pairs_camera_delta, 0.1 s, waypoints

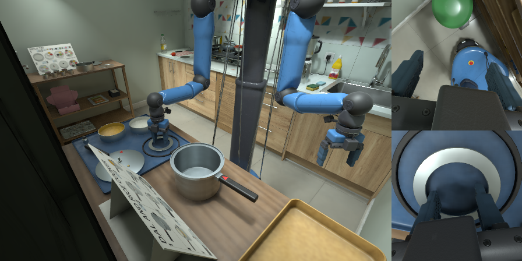R -181 52 1017, 2 84 54, -95 -15 27, 52. L 507 113 717, 4 88 48, -100 0 8, 94. Base. Camera 620, -2 -84 -54

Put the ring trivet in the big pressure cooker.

R: position x=+0 y=+8 z=+5 rotation rx=-0.1 ry=+0.4 rz=+0.3 grip=+31 | L: position x=+1 y=+0 z=+0 rotation rx=+0.1 ry=+0.0 rz=+0.4 | base forward=+1 left=+0 turn_left=+0.0
